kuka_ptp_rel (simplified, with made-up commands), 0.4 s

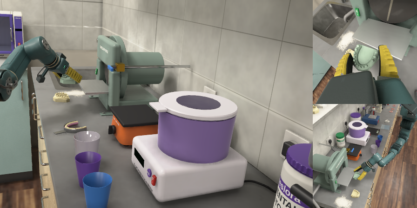R joints 17 4 57 44 -27 -61 34, 534 -313 132, 52 -57 -63, -73 -68 0, 71. Torso joints 340. Base. Camera -839 -135 493, 87 -37 -32, -36 -93 8

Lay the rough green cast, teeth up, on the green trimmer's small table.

PTP_REL {A1 6.93, A2 14.89, A3 -9.66, A4 -10.22, A5 -0.18, A6 5.19, A7 0.91}
GRIP(60.9)
